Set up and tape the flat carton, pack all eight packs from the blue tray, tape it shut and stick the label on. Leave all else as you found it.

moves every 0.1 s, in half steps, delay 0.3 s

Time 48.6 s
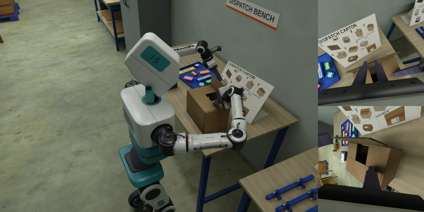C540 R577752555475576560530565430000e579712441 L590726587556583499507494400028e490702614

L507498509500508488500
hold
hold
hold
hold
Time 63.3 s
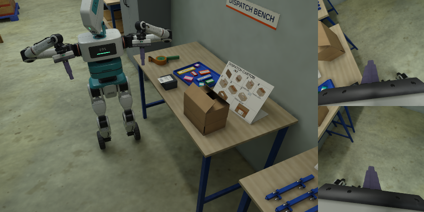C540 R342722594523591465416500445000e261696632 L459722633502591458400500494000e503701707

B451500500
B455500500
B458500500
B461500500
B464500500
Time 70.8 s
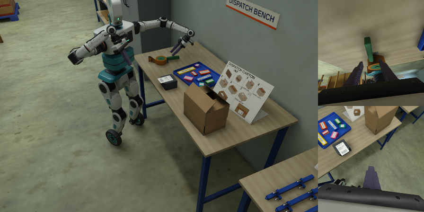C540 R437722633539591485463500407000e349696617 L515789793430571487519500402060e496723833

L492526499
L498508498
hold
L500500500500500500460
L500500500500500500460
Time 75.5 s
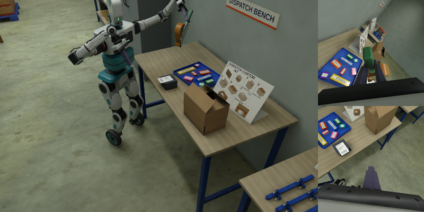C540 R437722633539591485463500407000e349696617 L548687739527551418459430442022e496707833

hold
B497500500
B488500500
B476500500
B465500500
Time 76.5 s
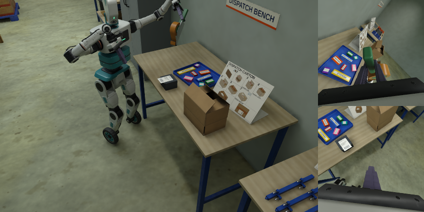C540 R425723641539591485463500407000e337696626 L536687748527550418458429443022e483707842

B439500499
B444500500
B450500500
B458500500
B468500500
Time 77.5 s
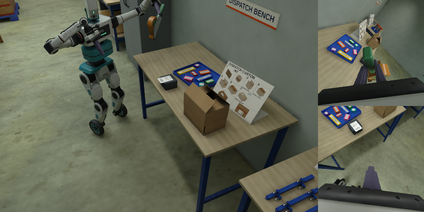C540 R380722674539591484463500407000e293696659 L491687781527550418458429443022e439707875

B514500491
B518500488
B522500485
B526499482
B529499479
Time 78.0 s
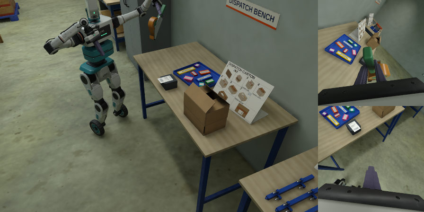C540 R381722671539591484461500408000e293696657 L494687776525550417457429444022e444707870

B533499477
L500498498 B537499475
B541499472
B545499469
R498500498 B548499467
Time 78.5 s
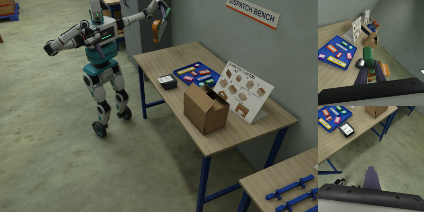C540 R384722658538591481455500411000e296696651 L505687754519550416453429447022e461707853

B551499466
B553498464
B556498461
L498496498 B559498459
B562497458
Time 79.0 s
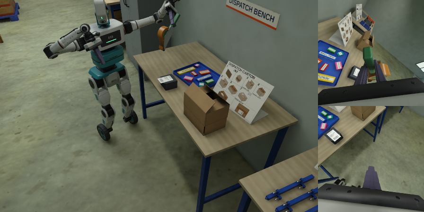C540 R388722636535591477444500417000e299696640 L519687717509550414447429453022e488707820

B564497457
B566497455
B568497453
B569497452
L498498498 B570497452
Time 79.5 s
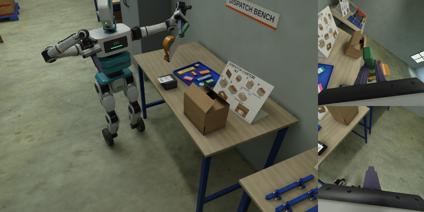C540 R388722607531591471432500427000e301696625 L531687666495550414440429462022e516707773

B572497451
B573497450
B573497450
B573497450
B574496450
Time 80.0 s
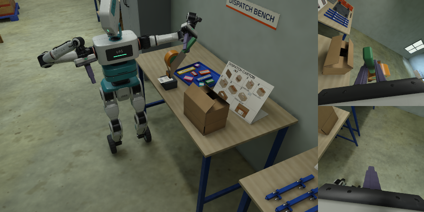C540 R383722574525591466419500441000e300696607 L534687605479550416434429474022e539707713

B574496449
B574497449
B573497450
L498496502498500502500 B572497451
L498496502 B571497451
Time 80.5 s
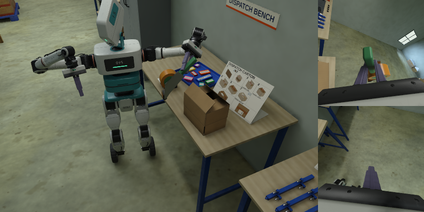C540 R370722540518591462409500458000e296696589 L524687541463550422430429487022e550707646

B571497452
B569497453
B567497454
R498500502 B565497455
B563497457
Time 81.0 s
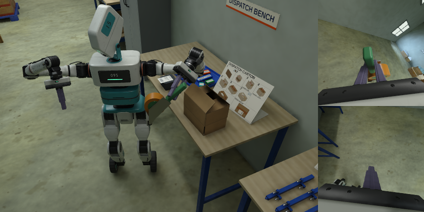C540 R352722510510591459403500476000e288696573 L504687482449550430429429501022e549707580

B561498458
B559498460
B556498462
B553498464
B550498466
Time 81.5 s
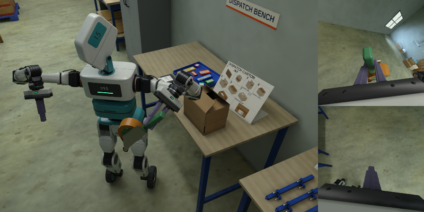C540 R331722487503591458400500493000e279696559 L475687433438550440430429513022e537707522

B547499468
B543499470
B540499472
B536499475
B533499478
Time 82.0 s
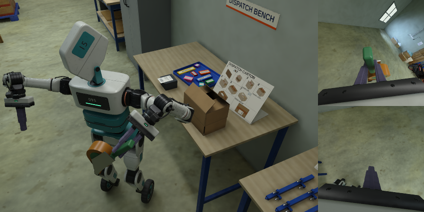C540 R312722471497591458400500506000e270696550 L447687398430550449433429522022e521707477

L503496504 B529500480
B525500483
R502500500 B521500486
L503496504 B517500488
B513500491
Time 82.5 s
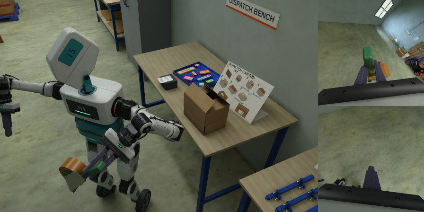C540 R297723462494591459401500516000e263696544 L425687376426550456435429529022e506707448

B509500494
hold
B501500500
B501500503
B502500507
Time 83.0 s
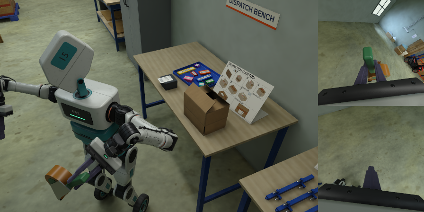C540 R291723458492591459402500520000e260696542 L415687367424550459437429531022e499707436

B503500512
B504500516
B506500519
B507500523
L500498500 B507500527
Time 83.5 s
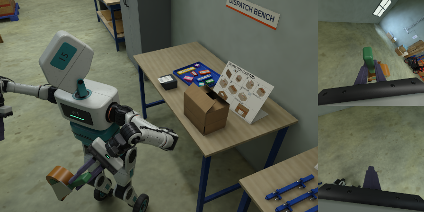C540 R292723455493591459402500518000e259696538 L418687367425550457436429530022e500708437

R502500500 L502498500 B508500530
B509500534
B510500538
B511501541
R500498500 B511501544
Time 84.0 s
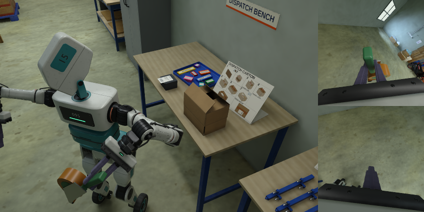C540 R298723442496591458400500509000e257696522 L432687367429550451433429524022e507708445

B512501548
B513500551
R500500500 L500496502 B514500554
B515501557
B516501560
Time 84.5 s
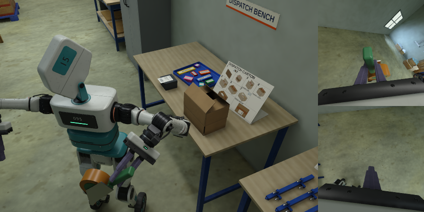C540 R311722422503591458400500492000e258696494 L456687369438550440430429513022e517708458

L502498502 B517501563
B517501565
R500500500 B518501567
B518501570
B519501573
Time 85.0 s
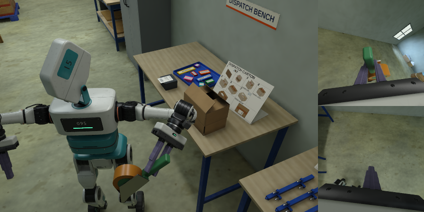C540 R334722398513591460405500470000e266696456 L487687379453550427429429497022e526708480

B520502575
B520502576
B520501577
L500498502 B521501579
B521502581
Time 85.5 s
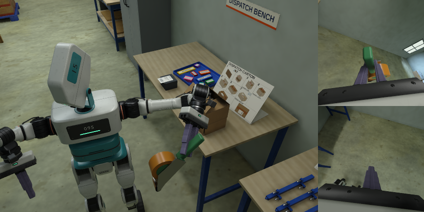C540 R368722376523591465416500445000e287696413 L520687400475550417433429478022e531708508

B521502582
B522502583
L498496502 B522501584
R500500500 B522501585
B522502586
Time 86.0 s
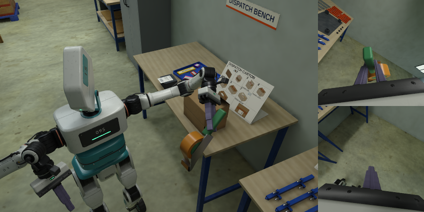C540 R412723364533591474437500422000e324696375 L550687434501550414443429458022e527708539

B523502586
B523502585
B522502585
B522502586
B522502586
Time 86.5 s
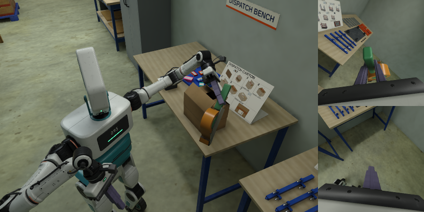C540 R461722367539591486466500406000e373696348 L568687478529550419460429442022e512708570

B522502585
B522501583
B522501582
B521502582
B521502581
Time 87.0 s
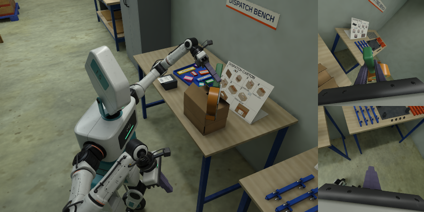C540 R506723386542591500499500400000e429696340 L571687525554550433481429432022e488708594

B521501579
B520501578
B520501576
B520502574
B519502572
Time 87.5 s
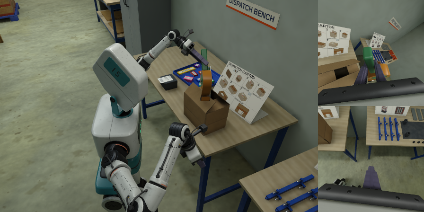C540 R541722416540591512530500405000e483696348 L559687569573550453503429429022e459708608

B518501570
B517501567
B517501565
B516501562
L500498500 B516501560
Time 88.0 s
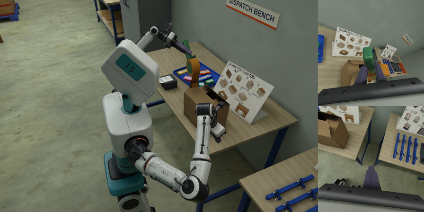C540 R563723452535591523555500417000e526696370 L538687604583550475523429433022e430708613

B515501557
B514500554
R500500498 L502496498 B513500550
B512501547
B512501544
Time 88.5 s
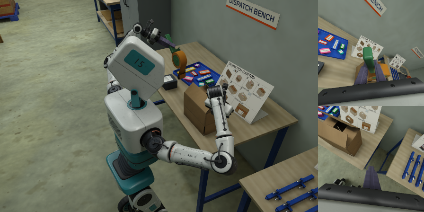C540 R573723485528591531574500432000e556696398 L513687627586550496538429440022e406708611

R498498498 B511500541
B510500537
B508500533
L500498498 B507500530
B507500526
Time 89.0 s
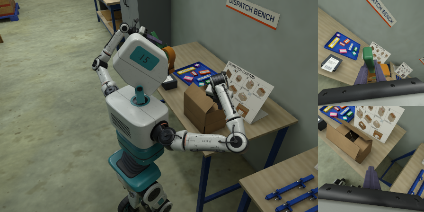C540 R575722511522591535585500447000e575696422 L491687640586550511548429448022e389708605

B506500522
B505500519
R500500498 B504500515
R500500498 L502496498 B503500511
R502500498 B502500507
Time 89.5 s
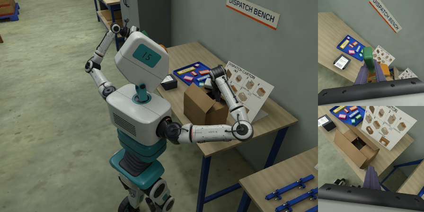C540 R574722527518591538590500456000e583696438 L476687646584550521554429454022e378708600

hold
B500500494
B500500481
B500500465
R502502498 L504498499 B500500451
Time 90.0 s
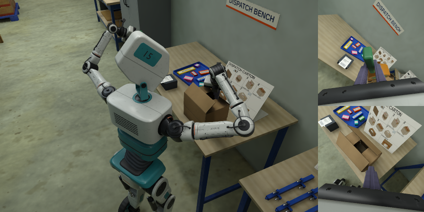C540 R574722533517591538591500460000e586696444 L471687648583550524555429456022e375708598

B500500441
R501500496 L504496497 B500500435
B500500432
B500500433
B500500439
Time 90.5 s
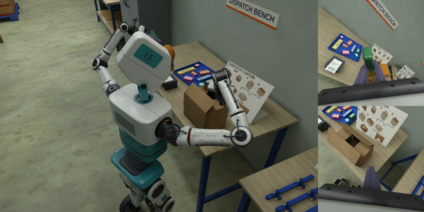C540 R579723515522591536585500447000e578696426 L495687644586550511548429448022e393707609

B500500448
L496498501 B500500460
R498498502 B500500474
L496498501
R499500504 L494498501
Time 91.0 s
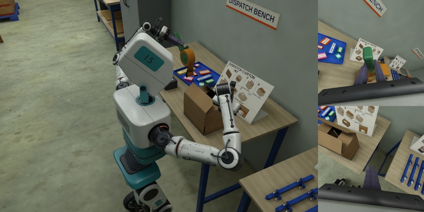C540 R582723484530591529569500428000e560697398 L532687630586550490535429438022e424707621

hold
R500500500
L502496500
hold
hold
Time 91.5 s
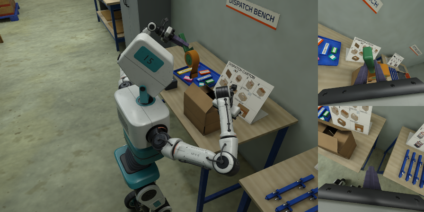C540 R582722480532591528566500425000e556696394 L537687627585550487531429437022e429708623

hold
L520480462504500501500
L541460427511500504500
L551452411513500506500
R499500506502498498500 L549456413511500506500
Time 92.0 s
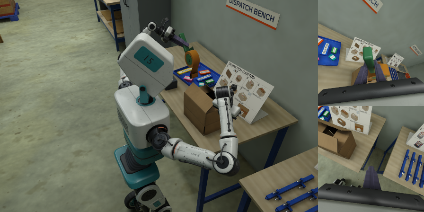C540 R582722479532591528566500425000e556696394 L538687627585551487532430436022e430708623

R484502551511494490500 L544462418511500504500
R469504596522488482500 L544466420511502504500e566448479
R463504613527484480500 L549474413513502506500e566442471
R464502615529484479500 L555482402515500506500e573442462
R462502615529484479500 L560492391515500506500e578444453
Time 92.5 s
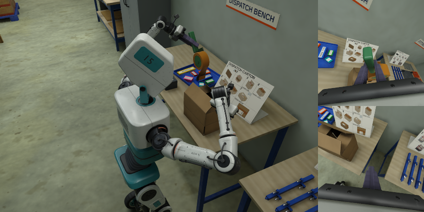C540 R580723487535587534568501427000e557696395 L551676603581558495537442427022e449696621

R462500617527484478500 L562496391513500506500e580446445
R460500618527484478500 L554498404513500506500e572454442
R460500618529484479510 L545500416511502504500e560462444
R460500616529484479506 L546498418509502503500e555466441
R462500615527484480524 L547498416509500503500e558466432
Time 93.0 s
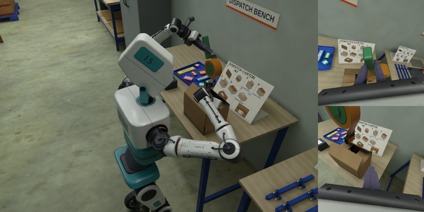C540 R570723519545567559578502438000e564694408 L568673575576564505541457420022e469680609

R471504612523488482500 L549500413511500504500e557468422
R480508606520492487540 L547502416511502504500e554472419
R488510605517494489540 L541508425511502502500e545480426
R494512604515498492540 L536514434509500503500e536488434
R500514603511500494540 L533536442509500503500e536498444
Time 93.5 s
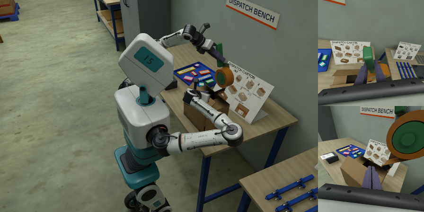C540 R561724550546544577586500449002e571696433 L581674552572568512544469415022e486670590

R508514602509500494540 L528558447511502504500
R514512603509500494540 L517584469511502504500
R515510595507500495540e479520572 L505592491507500503500
R509506559504500497540 L498560502502500502500
R503500520502500500540 L496518503
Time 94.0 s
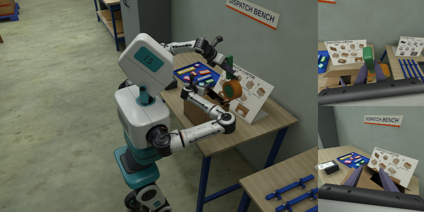C540 R560728579547532582587500450074e570703458 L590685535569569520544481412022e497669573

R504498497500500500540
R501498496500500500521 L497496496
hold
L498496500500500500500
R500500500
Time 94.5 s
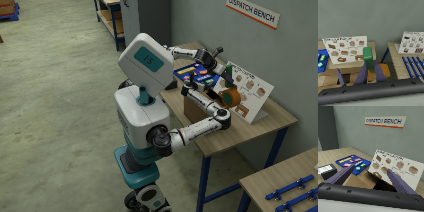C540 R562729589548530583587500450128e567706468 L591696535568570522545484412022e499673575

L500498498
hold
R500506500500500500488
R499536496
R496568490500498500473 L500504498500500500500
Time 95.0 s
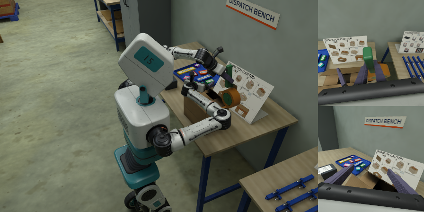C540 R562729589548529583586500450128e567706468 L590696535568570522545484412022e499673575

R497576492e505544495 L501534494504500501500
R495570495500500500476e500536502 L503566491507500503500e512518500
R496562499 L501572496505500503500e513518504
R498558500 L500558500502500502500e509516507
R500554500 L498552502502500502500
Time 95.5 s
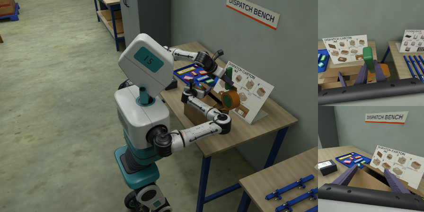C540 R562742588547529583587500450096e568713467 L591701534567570524545487412022e500674575

R500548500 L499550504502500502500
R500536500 L498530502
L498508500500500502500
L500498502
hold
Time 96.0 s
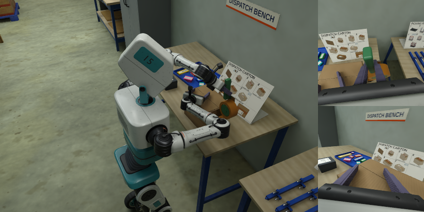C540 R561751588548526584587500450096e568722468 L591717534566570526545491411022e503680577

hold
hold
L505498503
L505498505
hold
hold
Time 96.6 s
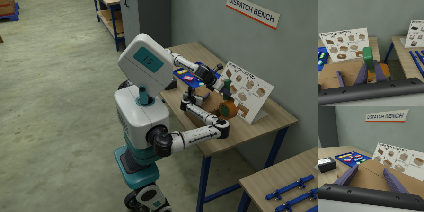C540 R561751588548525584587500450096e568723468 L590717534565571527545491411022e503680577

hold
L507500517
L509500531
L503500532
L494500525500498498500
L492498524
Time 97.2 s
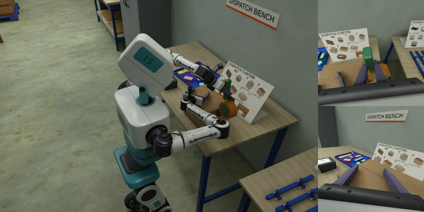C540 R561751588548525584587500450096e568723468 L591717535565571527545491411022e503680578

L492498524
L495500517
hold
hold
L498502511
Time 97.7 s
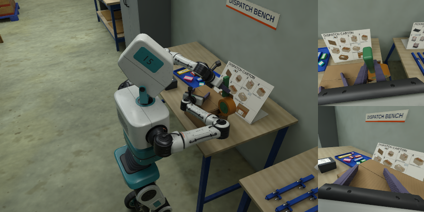C540 R561751588548525584587500450096e568723468 L590717542567570526546489412022e500682584

L496498515
L496486515
L498476512
L498470511
L497468509e497474482
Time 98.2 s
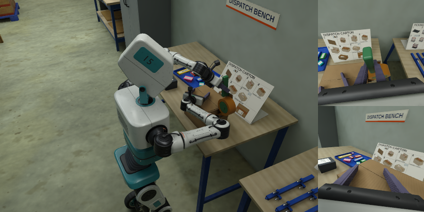C540 R561751588548525584587500450096e568723468 L589717542567570525545488412022e499682585

L499468508e497474480
L500468510
L495474517500500500500
L492478526495498497500
L490480528491498495500
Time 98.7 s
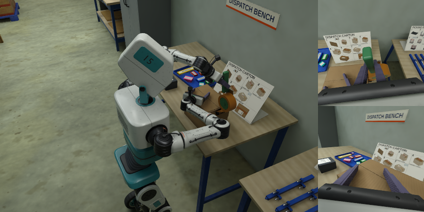C540 R561751588548525584587500450096e568722468 L589709543567570525545488412022e498678584

L490482524491500495500
L491492522491500497500
L491498522491500495500
L492500524489500496500
L490500526489500496500
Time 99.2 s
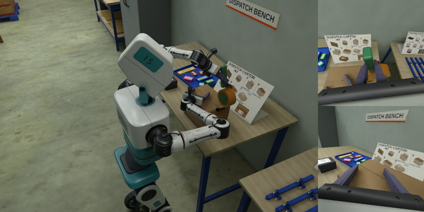C540 R561751588548525584587500450096e568722468 L587703547570569520545479413022e494678590

L490500524491498495500
L490502526491498497500
L489506530491500497500
L486508537491500495500e467516536
L484510539491498497500e465516534
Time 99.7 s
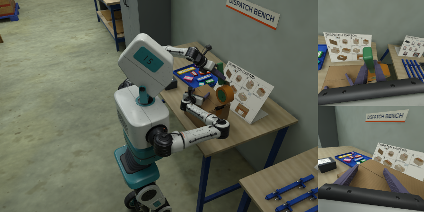C540 R561751588548525584587500450096e568722468 L584703553573567513544469416022e489682598

L484512541494500499500e467518532
L484516539494500499500e465522532
L484518537493500497500
L486518537491500497500
R502528500 L486518539492500499500
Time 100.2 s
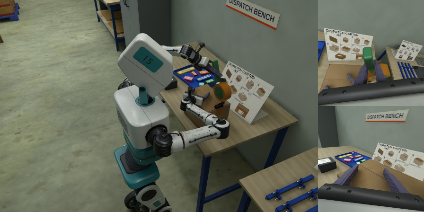C540 R561751588548525584587500450096e568722468 L580703561577564506541457420022e479688608

R502504500 L486516539494500499500
R502480500 L485516535494500499500
R502464502e502464500 L491512522
R493464497496500501490e502466500
R464480477489494506500e503464491 Le506494497
